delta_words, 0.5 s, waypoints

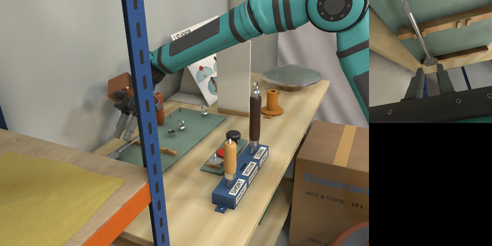R -212 477 918, -38 70 -60, 84 0 -54, 26. Camera 545, -3 44 90, 100 6 0

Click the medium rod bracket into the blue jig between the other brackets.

R left 3 down 40 near 6 tipaway 0
